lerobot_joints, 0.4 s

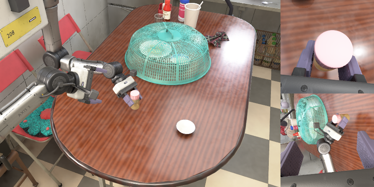R joints 46 51 -59 132 54 -47 84, 443 -95 328, 43 72 -55, 4 -62 -78, 94. L joints -5 -5 -5 106 19 -48 151, 494 114 91, 77 -35 -54, -42 -91 0, 41. Torso joints 419. Base. Camera 823 -700 925, -26 70 -67, 93 36 1
{"right_j1.pos": 46.5, "right_j2.pos": 51.5, "right_j3.pos": -59.0, "right_j4.pos": 131.7, "right_j5.pos": 54.4, "right_j6.pos": -47.3, "right_j7.pos": 84.0, "right_grip.pos": 100, "left_j1.pos": -5.2, "left_j2.pos": -5.2, "left_j3.pos": -5.0, "left_j4.pos": 105.6, "left_j5.pos": 18.7, "left_j6.pos": -47.7, "left_j7.pos": 151.2, "left_grip.pos": 43, "t1.pos": 419.4, "forward.pos": 0.0, "left.pos": 0.0, "turn_left.pos": 0.0}

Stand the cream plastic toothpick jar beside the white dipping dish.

{"right_j1.pos": 46.3, "right_j2.pos": 51.6, "right_j3.pos": -59.0, "right_j4.pos": 132.0, "right_j5.pos": 54.3, "right_j6.pos": -47.4, "right_j7.pos": 84.1, "right_grip.pos": 100, "left_j1.pos": -5.5, "left_j2.pos": -5.2, "left_j3.pos": -5.0, "left_j4.pos": 105.9, "left_j5.pos": 18.7, "left_j6.pos": -47.7, "left_j7.pos": 151.2, "left_grip.pos": 34, "t1.pos": 419.4, "forward.pos": 103.8, "left.pos": 0.1, "turn_left.pos": 0.1}
